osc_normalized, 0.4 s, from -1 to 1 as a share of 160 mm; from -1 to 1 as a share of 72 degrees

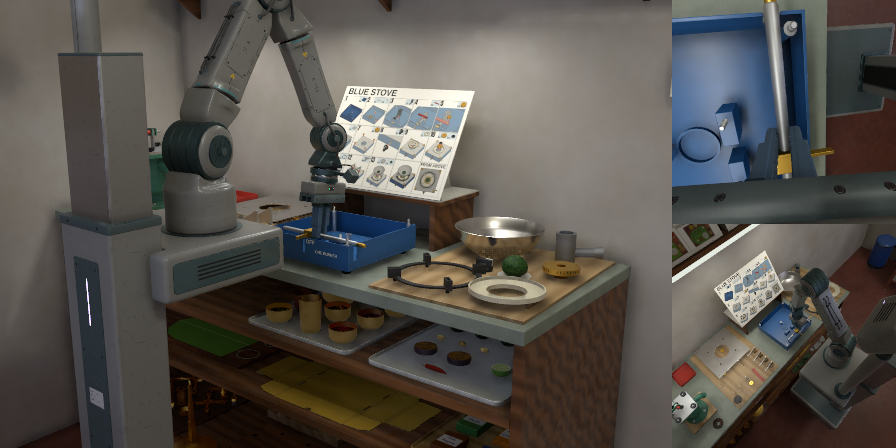R 376 -38 81, -15 1 -99, -99 -1 15, 11. Base. Camera -882 -1181 508, 74 64 -23, 65 -76 0

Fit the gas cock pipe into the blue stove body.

[-0.001, 0.002, -0.130, 0.000, 0.000, 0.000, 0.99, 0.000, 0.000, 0.000]
